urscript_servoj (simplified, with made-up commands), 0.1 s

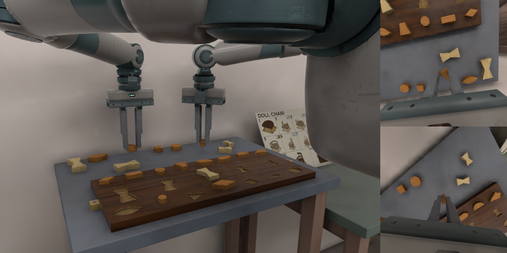R joints 89 15 -99 84 90 -80 -67, 648 -20 59, 1 0 -100, -70 -72 0, 16. L joints 93 30 -106 82 94 -75 50, 696 198 59, 1 0 -100, 2 100 0, 27. Torso joints 639. Base. Camera -144 419 318, 87 -43 -23, -44 -90 0
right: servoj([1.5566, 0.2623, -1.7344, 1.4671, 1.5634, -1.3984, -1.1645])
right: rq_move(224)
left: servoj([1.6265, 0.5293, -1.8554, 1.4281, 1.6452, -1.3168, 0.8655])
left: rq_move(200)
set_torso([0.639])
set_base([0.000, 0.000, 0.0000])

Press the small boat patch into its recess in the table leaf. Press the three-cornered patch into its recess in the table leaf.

right: servoj([1.5724, 0.3582, -1.7414, 1.7423, 1.5411, -1.4035, -0.8060])
right: rq_move(240)
left: servoj([1.6475, 0.6031, -1.8550, 1.6723, 1.6078, -1.3230, 0.6568])
left: rq_move(223)
set_torso([0.638])
set_base([0.000, 0.000, -0.0004])
